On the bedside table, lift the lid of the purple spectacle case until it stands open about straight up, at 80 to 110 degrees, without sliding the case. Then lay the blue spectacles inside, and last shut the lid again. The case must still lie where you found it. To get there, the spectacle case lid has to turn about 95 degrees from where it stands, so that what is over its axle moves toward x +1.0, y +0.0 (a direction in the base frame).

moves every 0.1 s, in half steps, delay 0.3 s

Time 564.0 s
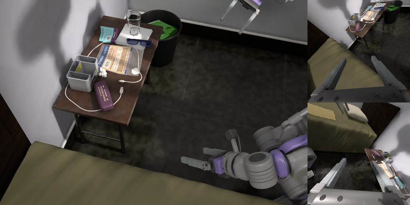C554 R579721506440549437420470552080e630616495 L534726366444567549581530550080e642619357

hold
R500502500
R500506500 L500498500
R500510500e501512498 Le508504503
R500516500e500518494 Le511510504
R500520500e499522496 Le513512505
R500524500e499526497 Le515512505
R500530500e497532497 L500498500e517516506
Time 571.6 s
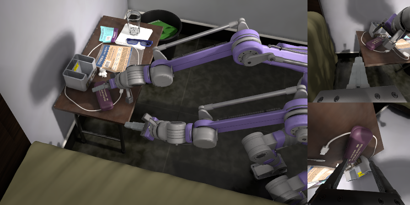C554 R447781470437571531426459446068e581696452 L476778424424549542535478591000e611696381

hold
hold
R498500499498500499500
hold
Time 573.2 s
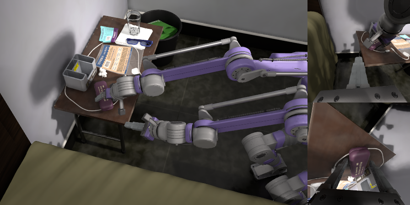C554 R449791464455582535411464471068e578715449 L476778424424549542535478591000e611696381

hold
hold
R500502500501500503494
hold
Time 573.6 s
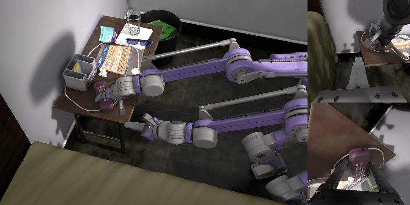C554 R449791464456582535411465471062e578715449 L476778424424549542535477591000e611696381

R499500497500500500494
hold
hold
R500502500
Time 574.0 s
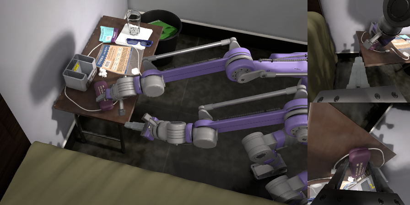C554 R449791464455582536411464471058e578714449 L476778424424549542535478591000e611696381

hold
hold
R503486499500498500500
R505474498500494500500
R514468490500480500504
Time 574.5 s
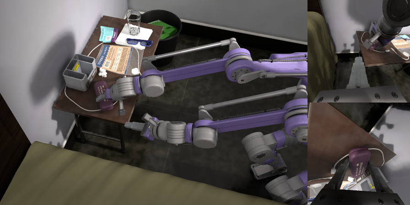C554 R449791464455582536411464471057e578715449 L476778424424549542535477591000e611696381

R525472483502466501500
R534482480501458503500
R540494478501456503500
R540500478502454501500
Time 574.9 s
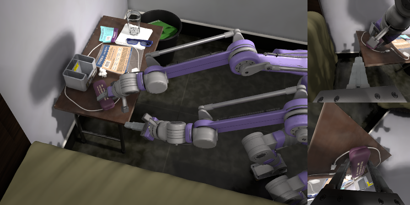C554 R452785462450581529417464458056e581698449 L476778424424549542535477591000e611696381

R538500475504454501500
R538500475503454503500
R540504476501452503500
R540510478502454501500
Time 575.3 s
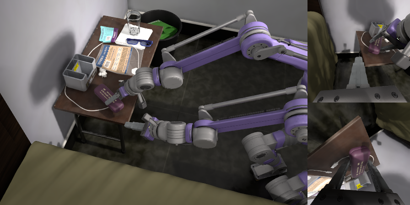C554 R461785457441580511437463431056e586683450 L476778424424549542535477591000e611696381

R535516478502460501500
R522520486502476501500
R508524496500490500500
R503522499500496500500
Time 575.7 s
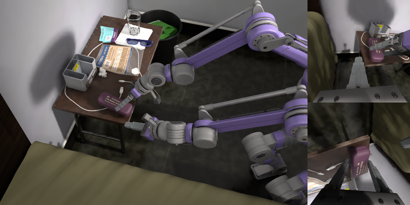C554 R469787451439579492464463414056e589677452 L476778424424549542535477591000e611696381

R503516499
R501510498
hold
hold
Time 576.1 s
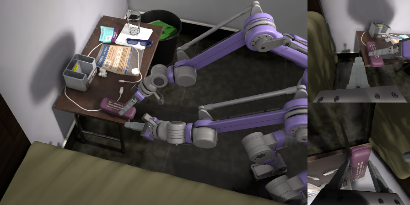C554 R471791451439578489469463413056e588679453 L476778424424549542535478591000e611696381

R500506500501500498512
R499502502500500500500
R498500499
R498496499
R505486498
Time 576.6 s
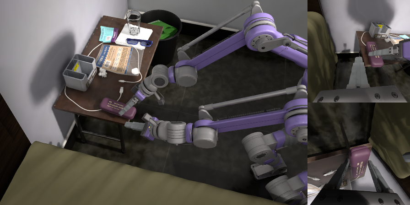C554 R471791451438578488469462413068e588679453 L476778424424549542535477591000e611696381

R513476500
R524458504
R528448505
R520466503
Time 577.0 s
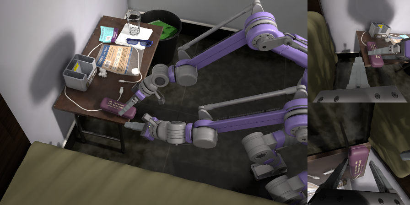C554 R472788451438578489469463413068e590677453 L476778424424549542535477591000e611696381

R506490500
hold
hold
R500500506505482504460 L496504505
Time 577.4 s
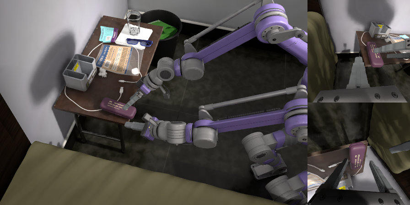C554 R476781451438578489469463413068e594670453 L476778424424549542535477591000e611696381

R500500513510464508460 L492508512
R500500519512450508460 L490512518
R502502520513442511500 L489514519502500501500
R504504520515438512460 L488516521
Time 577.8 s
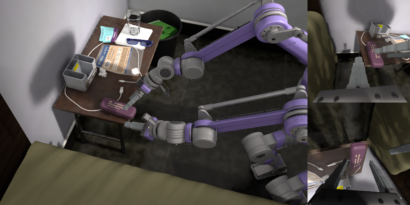C554 R476781453438577483482465408068e594670455 L475779426424549542535477591000e610697382

R504506520517436512460 L486516523
R504508518517436512500 L486514521501500498500
R504510518515436512500 L486514521503500499500
R506512519515438512500 L486514521
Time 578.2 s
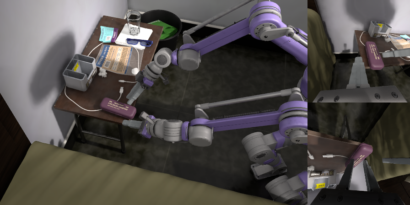C554 R476781456443575467522475406021e592673460 L473782430424549542535477591000e609702383

R506516519515438512500 L488516521
R507518517515436512500 L489516519
R506518519515438512500 L487514519502498501500
R507516517513448511500 L490512518
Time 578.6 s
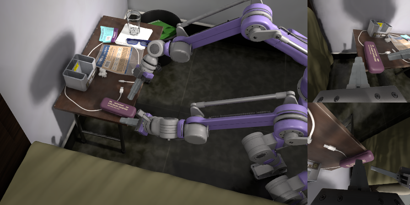C554 R478784461458576449570491429000e587683468 L469786435424549543535476590000e608711387

R505512515509458510500 L493510514
R504506508506476506500 L495506507
R501502503
L500500500
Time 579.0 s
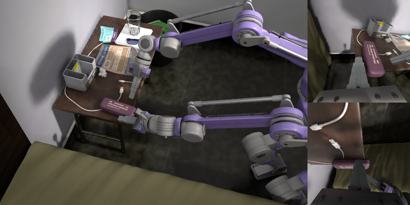C554 R479787465474578443592503462000e583694472 L467788439423548543535475590000e608719389

hold
R498502499
R495508490 L501504503
R492516480498500499500 L502510507500502500500
R493518478 L503512510
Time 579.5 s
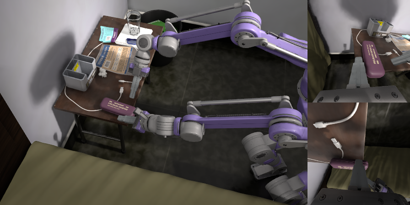C554 R479788465475578443594504465000e583694473 L467789439423548543535475590000e608720389

R494514481 L502510505498500499500
R493510483 L502508505
R493506485 L501506504
R496504488 L501504504
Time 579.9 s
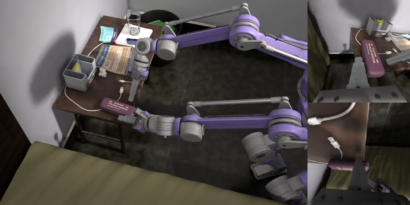C554 R478791461475578442594503465000e582697471 L467791440424548543535475590000e608721390

R496502492 L502502505
R496502492 L502502505
R496502492 L502500505
R497504490
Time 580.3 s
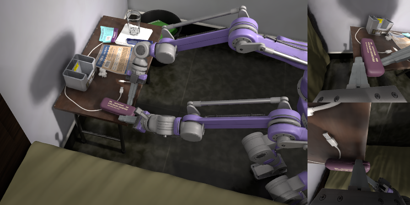C554 R477792458476578442594503465000e582699470 L468792441424549543535475590000e608722391

R497508490
R497510490 L503500510
R498510489
R496508486 L504500514
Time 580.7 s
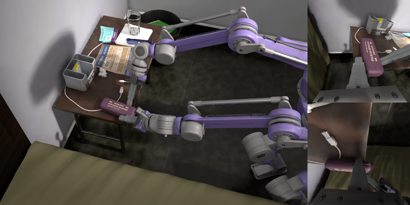C554 R476793458475578443593504465000e581699470 L468792441423549542535476591000e608722391

R496506482 L505500517
hold
hold
hold
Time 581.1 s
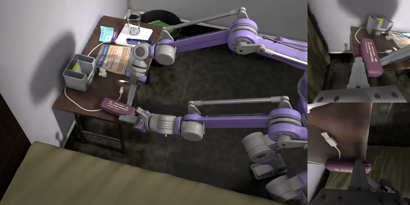C554 R476793458475578443593504464000e581699470 L468792441423549542534476591000e608722391

R495506471 L509500529
R492506461 L512500538
R493506459 L513500541
hold
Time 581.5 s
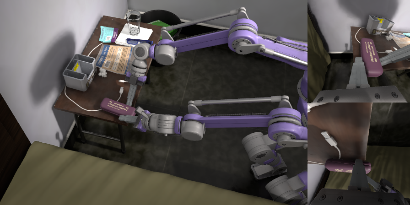C554 R476793457475579444593504464000e581699470 L468792441423549541533477591000e608721391

hold
hold
hold
hold
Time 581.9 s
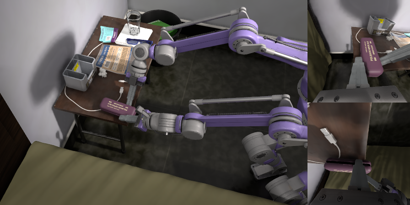C554 R476792456475579444593504464000e581699469 L468791441422549539532478592000e609720391

hold
R492512474502498518500 L509508535
R493512478510496537500 L508508530
R493510483513496547500 L507506528
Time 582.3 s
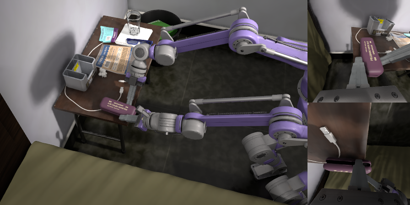C554 R475792456475579444593504464000e581698469 L468791441422549540532477592000e609720391

R495508485516496550500 L505508523
R493506489527496550500 L504508520
R495504490539496547500 L504506518
R496502492538494543500 L503506516
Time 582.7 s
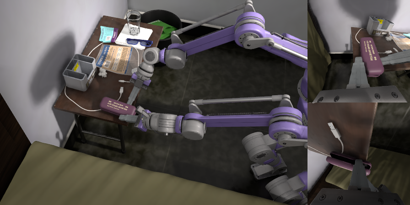C554 R475791456451573452587537468000e585687465 L468791441422548541533477591000e608721391

R496502494532490541500 L504504514
R496504494530490540500 L502504511
R496504494529490538500
R494502492529488538500
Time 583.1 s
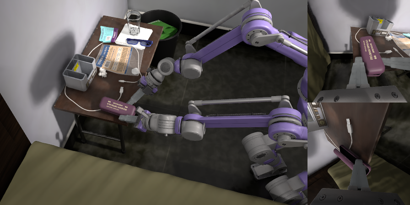C554 R475790456431565468572567483000e587681461 L468791441423548541534476591000e608721391

R494502492526488535500
R496504494516492520500
R496506494
hold
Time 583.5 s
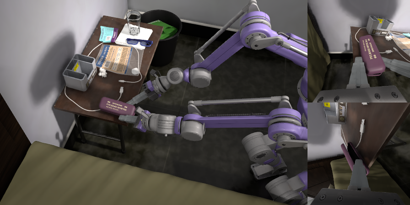C554 R475790456415547475547588506000e586684459 L468792441423548542534476591000e608722391

hold
R491496488525494509532 L499490497497502501500
R487488483547488516500 L491476484494502506500
R490486480551486518500 L483464469490502509500
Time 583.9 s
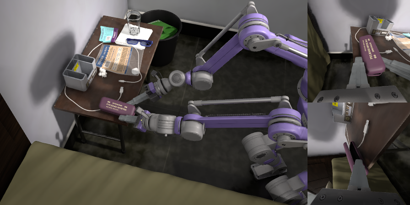C554 R475790456414545475544589509000e585685459 L468792441423548542534476591000e608722391

R495488483546486514500 L480456459488500511500
R498492489537488509500 L483466464490498509500
R500498489527490503500 L488482479495500507500
R499500496515494501500
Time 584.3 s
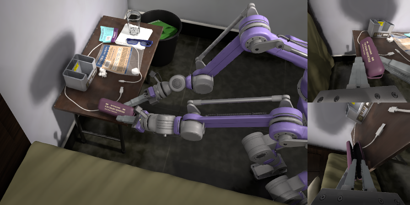C554 R473787453411542482533586540021e586684456 L465786437421547539535483592000e608719389

L499498497
R499502502
hold
R500500500499502497484
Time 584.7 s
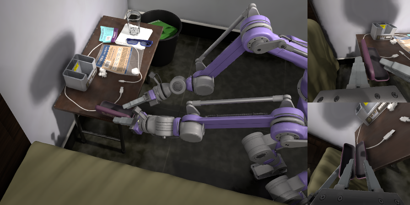C554 R473786451411542484527579556032e586683454 L463782432419545538536487593000e608716388

R503492499491504490500
R505484498480506478500
R510482491464512462500
R512486483453516452500
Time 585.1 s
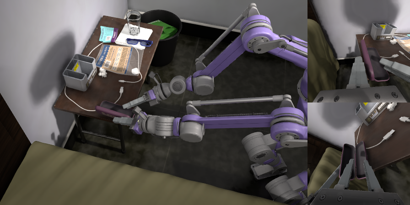C554 R473785451412545484531579553019e587681454 L463782432419545537536487593000e608716388

R514492479446518443500
R513496475441520439500
R512498472440520437500
R512500472440518437500
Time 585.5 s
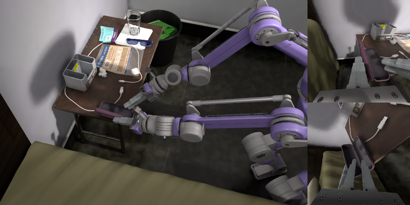C554 R475783448429566474562575521016e592673455 L463782432419545538536487593000e608716388

R512504472441518439500
R512504472444518442500
R509504475452516449500
R507504481463512462500
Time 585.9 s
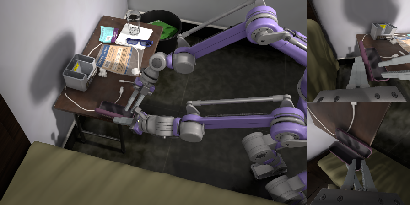C554 R478783442458575449591538482016e588679460 L463782432419545537536487593000e608716388

R505504491479506480500
R501502496
hold
R500500500500500500500
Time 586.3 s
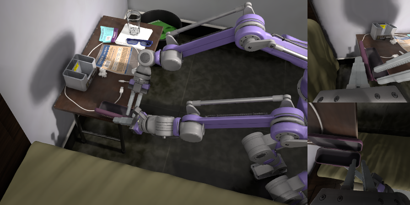C554 R479783438474568432595504468016e584690463 L463782432419545537536487593000e608716388

R500502500
R498508493499498497500
R496514486498496495500
R496516486
R498512489
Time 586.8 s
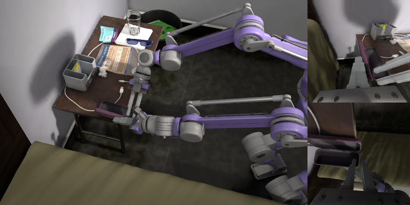C554 R480784438474568432595503468016e583691463 L463782432419545537536487593000e608716388

hold
hold
hold
R500500500500498500494
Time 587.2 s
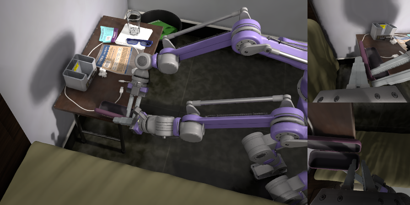C554 R479786435477568430595501469016e582694463 L463782432419545537536487593000e608716388

hold
R500500500500500500494
R500500500500500500497
hold
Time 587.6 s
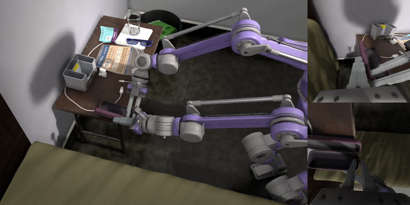C554 R479787435477568430595501470009e582694463 L463782432419545537536487593000e608716388

R500500500500500500497
hold
hold
R501500498500500500504
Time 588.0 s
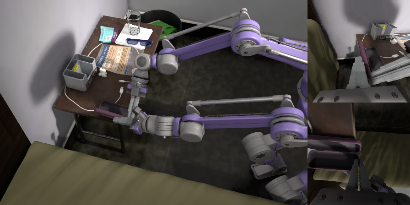C554 R479786435477568430595501470002e582694463 L463782432419545537536488593000e608716387

hold
hold
hold
hold
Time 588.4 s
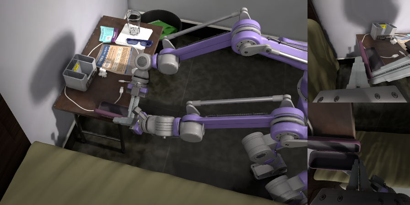C554 R479786435477568431595501469002e582694463 L463782432419545537536488593000e608716388

hold
R497490501500502500500 L509494493
R493478502500506500500 L520486484
R478468507497516501500 L531478473
R464468513497528503500 L535474466
R454478518496540505500 L538472463
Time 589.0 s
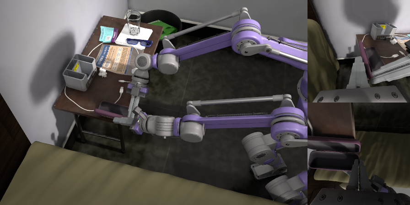C554 R478785435476568431595501468002e583692463 L465781431419545537536487593000e608710386

R447490519496546505500 L538472463
R444496521496546505500 L538474464
R446498521496546505500 L537474466
R448498522496546505500 L531478471
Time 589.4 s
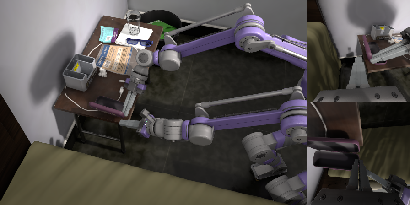C554 R472780437462566436587502450002e584689462 L471776425419545537536487593000e610698383

R448500522496546505500 L522484478
R447504524496548505500 L510492489
R449506525496546505500 L503496497
R457508519497538503500
